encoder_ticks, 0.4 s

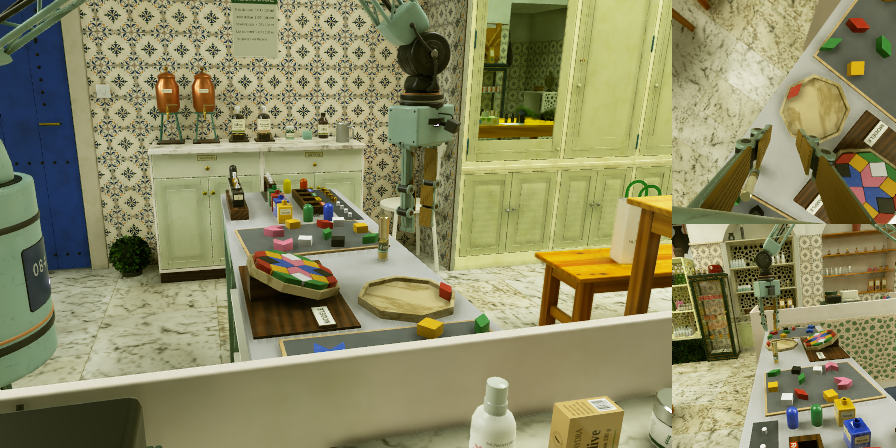R joints 0 50 91 0 39 62, 893 -3 903, 1 0 -100, -88 -48 -1, 49. Torso joints 165. Camera 448 -1046 1204, 23 93 -27, 97 -24 1
2049,2616,3082,2043,2487,2751,49,165

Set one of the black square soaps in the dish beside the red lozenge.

1972,2598,3129,2048,2464,2675,49,165
